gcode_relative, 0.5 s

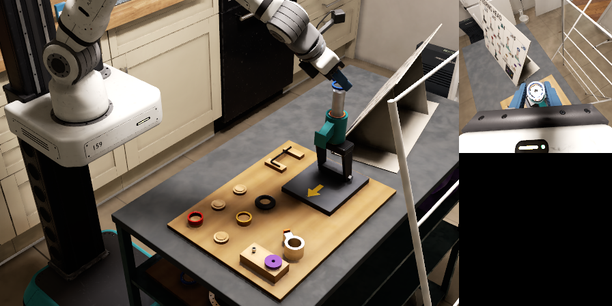R 646 330 314, 28 59 -76, 91 -42 0, 37. Base. Camera 1266 -724 969, -55 60 -58, 74 67 -2

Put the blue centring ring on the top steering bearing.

G91 G1 X0.0 Y-0.4 Z-37.6 A0.0 B0.0 C0.0 S0.1
